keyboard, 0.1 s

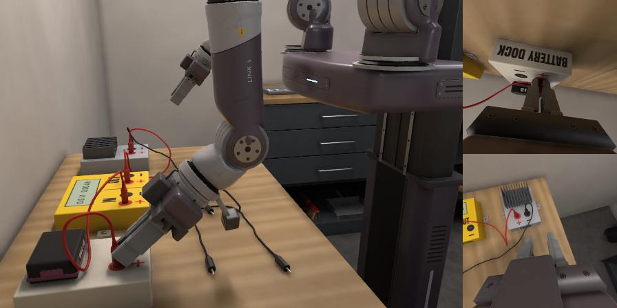R -151 180 1086, -62 78 8, -7 -15 99, 32. L -150 297 486, -73 67 -16, 21 -1 -98, 11. Base. Camera 1215, 0 30 95, 100 0 0

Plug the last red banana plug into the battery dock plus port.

R> d2 s6 k1 e1 l1 z8 L> r1 w1 z14
